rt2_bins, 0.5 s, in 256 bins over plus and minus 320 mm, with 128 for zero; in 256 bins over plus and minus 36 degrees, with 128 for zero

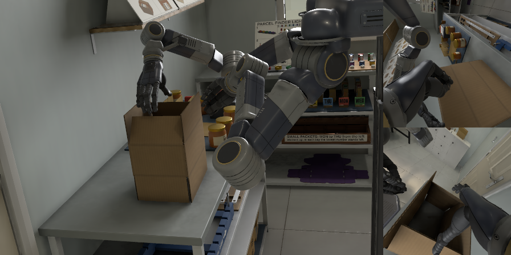R 552 4 269, -14 0 -99, -1 100 0, 96, tips 15 -36 106, 21 130 107, 4 130 108, -12 130 105, -30 121 88. L 403 7 249, 76 1 -64, 0 100 1, 0, tips 12 -46 121, 23 -51 126, 3 -53 126, -12 -51 122, -27 -53 109. Base. Camera 80 1292 668, 27 -90 -33, -96 -25 -11

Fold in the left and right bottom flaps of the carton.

0 128 128 98 126 128 132 0 128 128 128 128 128 128 128 128 128 128 128 128 128 128 127 133 127 128 127 127 133 255 128 128 128 128 128 128 128 128 128 128 128 128 128 128 128 128 128 128
